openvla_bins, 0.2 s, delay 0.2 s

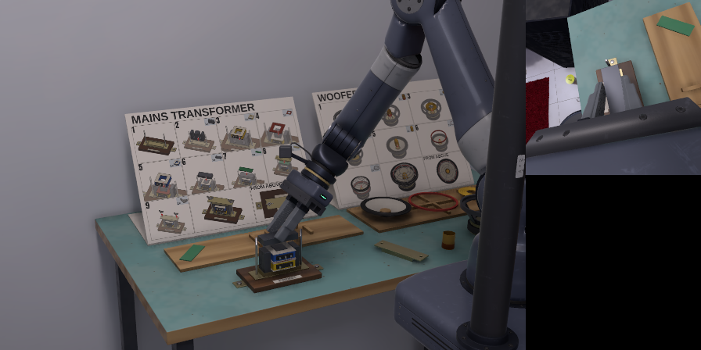R 29 111 1453, -59 81 0, -42 -30 85, 27. Base. Camera 689, 0 -94 -33

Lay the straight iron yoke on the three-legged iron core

129 131 128 127 129 129 40 128 128 128
